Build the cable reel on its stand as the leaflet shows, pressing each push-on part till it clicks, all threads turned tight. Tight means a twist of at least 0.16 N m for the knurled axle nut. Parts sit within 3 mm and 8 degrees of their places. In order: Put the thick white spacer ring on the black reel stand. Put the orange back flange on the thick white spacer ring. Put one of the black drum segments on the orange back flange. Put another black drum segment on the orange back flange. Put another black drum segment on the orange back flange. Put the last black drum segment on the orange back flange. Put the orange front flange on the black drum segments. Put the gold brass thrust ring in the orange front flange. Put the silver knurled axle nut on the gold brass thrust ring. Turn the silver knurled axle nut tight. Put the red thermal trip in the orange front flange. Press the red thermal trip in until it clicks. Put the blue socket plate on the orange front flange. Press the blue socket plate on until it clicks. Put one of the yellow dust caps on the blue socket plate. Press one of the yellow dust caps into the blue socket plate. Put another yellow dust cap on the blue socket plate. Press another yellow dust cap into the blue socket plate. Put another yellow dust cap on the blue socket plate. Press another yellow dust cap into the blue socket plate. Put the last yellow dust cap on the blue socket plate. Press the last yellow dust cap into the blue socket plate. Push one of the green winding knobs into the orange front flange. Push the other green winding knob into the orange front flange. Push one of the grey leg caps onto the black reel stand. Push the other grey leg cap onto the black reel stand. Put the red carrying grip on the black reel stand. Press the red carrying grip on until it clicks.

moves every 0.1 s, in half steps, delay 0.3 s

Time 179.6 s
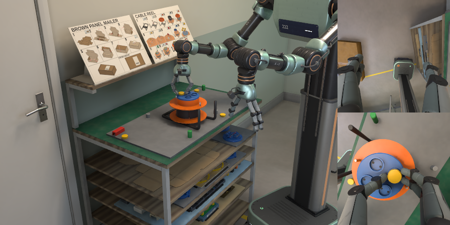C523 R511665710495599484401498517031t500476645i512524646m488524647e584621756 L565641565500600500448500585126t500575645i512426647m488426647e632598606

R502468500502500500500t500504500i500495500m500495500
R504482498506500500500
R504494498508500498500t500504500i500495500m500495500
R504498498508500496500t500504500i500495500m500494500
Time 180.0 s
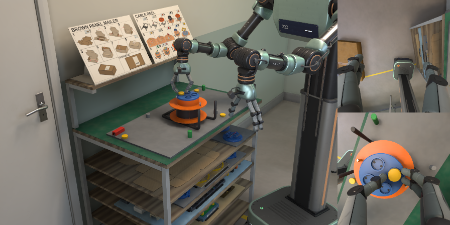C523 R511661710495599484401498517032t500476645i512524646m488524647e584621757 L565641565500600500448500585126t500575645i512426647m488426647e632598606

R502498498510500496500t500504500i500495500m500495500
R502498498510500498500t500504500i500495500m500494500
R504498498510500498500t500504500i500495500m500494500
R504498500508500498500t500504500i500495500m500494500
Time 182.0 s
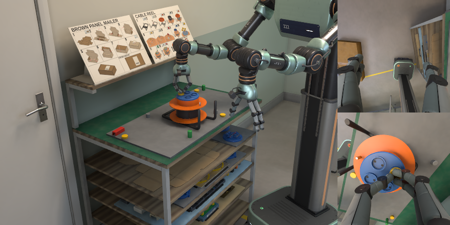C523 R512662710499600501401499517000t500491643i512505644m488506644e581620745 L566641565500600500448500585126t500575645i512426647m488426647e632597606

hold
Rt500499500
hold
hold
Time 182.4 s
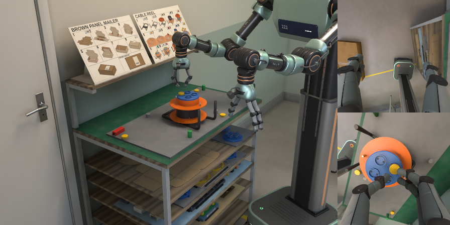C523 R512653710499600500401499517015t500483646i512515646m488515646e579619746 L565641565500600500448500585126t500575645i512426647m488426647e632598606

hold
R502498500
R502498500
hold
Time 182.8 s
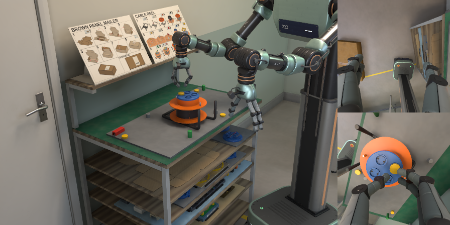C523 R512654710500600500401500517016t500483645i512516646m488516647e579619746 L565641565500600500448500585126t500575645i512426647m488426647e632598606

hold
hold
B502501500
B507502500
B514505500
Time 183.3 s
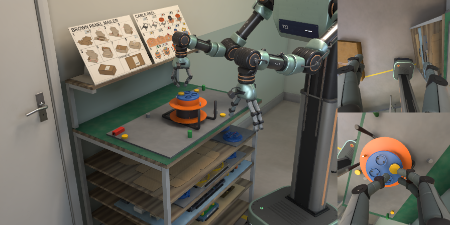C523 R511654710500600500401499517016t500483645i512516646m488516647e579619746 L565641565500600500448500585126t500575645i512426647m488426647e632598606

B522508500
B530511499
B537514499
B543516500
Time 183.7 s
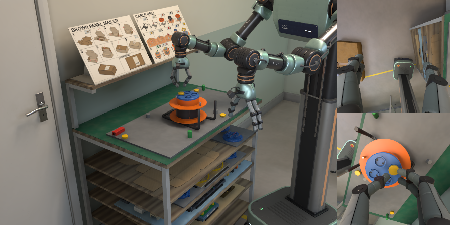C523 R510653708499600500401499517016t500483645i512516646m488516647e577619743 L564640564500600500448500585126t500575645i512426647m488426647e630597604

B548518500
B552519500
B556520499
B559521499
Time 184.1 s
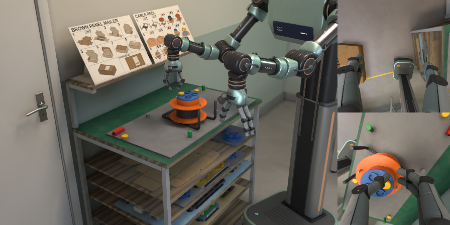C523 R500654695500600500401500517016t500483645i512516646m488516647e567619730 L553641551500600500448500585126t500575645i512426647m488426647e620597591

B561522499
B560523500
B561523500
B558521499
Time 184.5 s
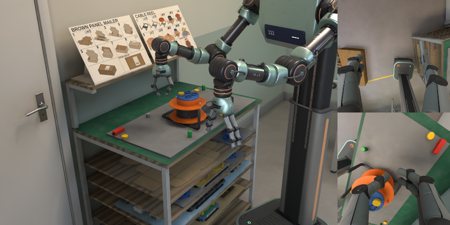C523 R485653677499600500401499517016t500483645i512516646m488516647e552619712 L538640532500600500448500585126t500575645i512426647m488426647e605597572

B555520499
B552519499
B548518500
B544516500
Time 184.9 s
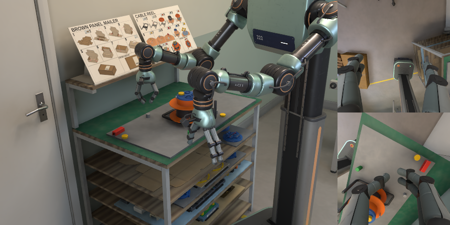C523 R467654654500600500401500517016t500483645i512516646m488516647e535619691 L520641510500600500448500585126t500575645i512426647m488426647e588598551

B537514500
B531511499
B524509500
B515505500
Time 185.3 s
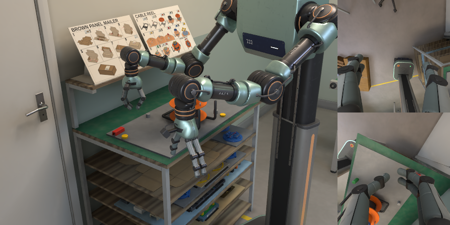C523 R454654638500600500402500517016t500483645i512516646m488516647e522619674 L506641493500600500448500585126t500575645i512426647m488426647e574598534

B508503500
hold
hold
hold
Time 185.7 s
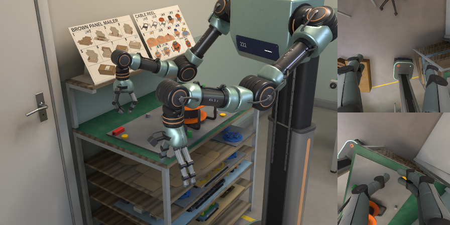C523 R446654629500600501402500517016t500483645i512516646m488516647e515619665 L499641484500600500448500585126t500575645i512426647m488426647e567598525

hold
hold
R496520518500492500500t500495500i500506500m500505500
R493540540500482500500t500487500i500514500m500514500
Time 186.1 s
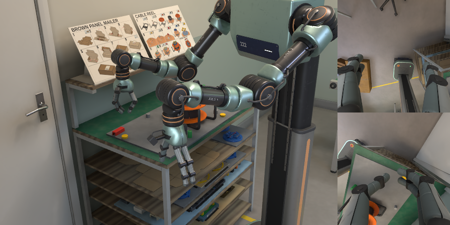C523 R447653629499600500402499517016t500483645i512516646m488516647e514619665 L499640484500600500448500586126t500575645i512426647m488426647e566598525

R491560562500472500500t500487500
R487568572500468500500i500509500
R485576576500466500500
R483576574500466500500
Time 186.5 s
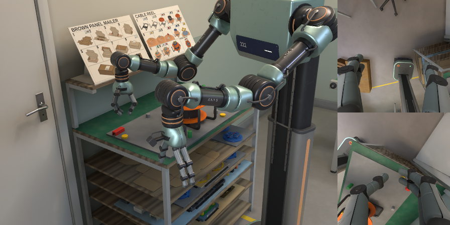C523 R445658632500600500401500511026t500478646i512521646m488521647e515619668 L499641484500600500448500586126t500575645i512426647m488426647e566598525

R485576572500466502500
R485572570500466502500
R487566566500470500500
R489554556500474500500
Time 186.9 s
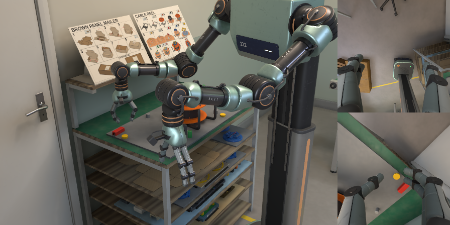C523 R442674648500600500401500487044t500469646i512530647m488530647e516618677 L499641484500600500448500586126t500575645i512426647m488426647e566598525

R496532532500484502500
hold
hold
hold
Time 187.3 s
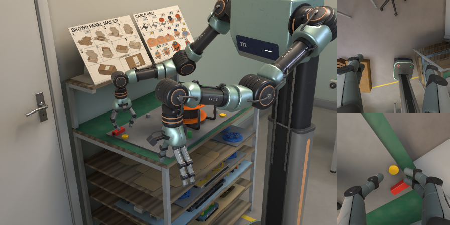C523 R438688662501600500406501466044t500469646i512530647m488530647e515616680 L499641484500600500448500586126t500575645i512426647m488426647e566598525

R504496500
hold
hold
hold
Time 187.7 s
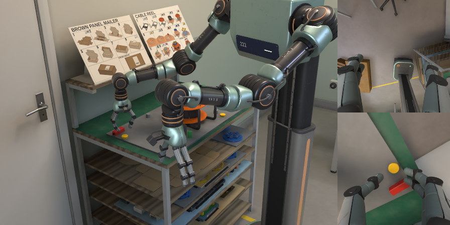C523 R438690663500600500407500463044t500469646i512530647m488530647e515616681 L499641484500600500448500586126t500575645i512426647m488426647e566598525

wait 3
R504494498
hold
R504496500
hold
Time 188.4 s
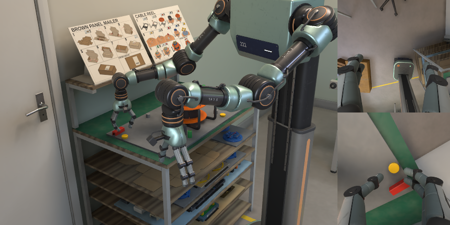C523 R438690663500600500407500463044t500469646i512530647m488530647e515616681 L499641484500600500448500586126t500575645i512426647m488426647e566598525

R502502500
R504526498
R506548494
R506552494
R504540498
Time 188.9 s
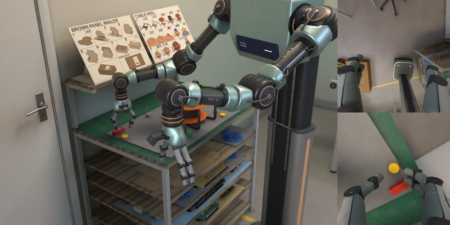C523 R438690663500600500407500463044t500469646i512530647m488530647e515616681 L499641484500600500448500586126t500575645i512426647m488426647e566598525

R502520500
hold
hold
Rt500504500i500496500m500496500
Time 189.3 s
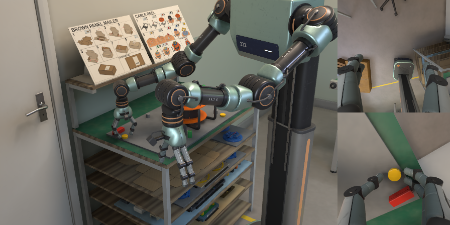C523 R439700662500600500407500463044t500469646i512530647m488530647e514617676 L499641484500600500448500586126t500575645i512426647m488426647e566598525

R504498500t500512500i500488500m500488500
Rt500512500i500488500m500488500
Rt500503499i500497499m500497499
Rt500508497i500494498m500493498
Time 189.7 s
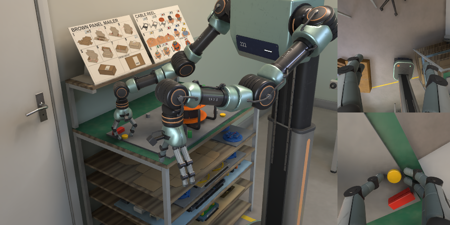C523 R438701662500600500407500463043t500470646i512529647m488529647e513617675 L499641484500600500448500586126t500575645i512426647m488426647e566598525

Rt500516494i500489496m500488496
Rt500519493i500487496m500485495
Rt500517493
Rt500517493i500486496m500485495
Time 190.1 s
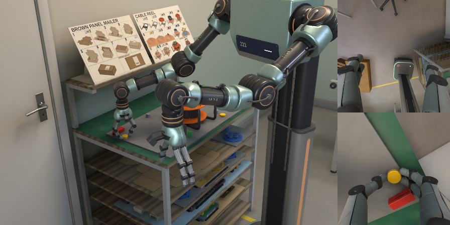C523 R439701662500600500407500463026t500478645i512521646m488521646e514617675 L499641484500600500448500586126t500575645i512426647m488426647e566598525

hold
hold
R490468500
R474440500
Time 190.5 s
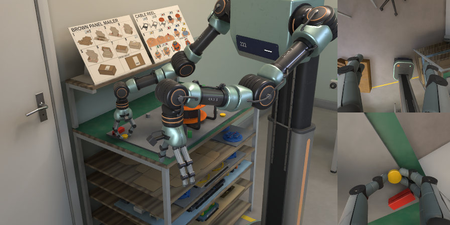C523 R439701662500600500407500463023t500480645i512520646m488521646e514617675 L499641484500600500448500586126t500575645i512426647m488426647e566598525

R456424501
R452430499
R466452500
hold
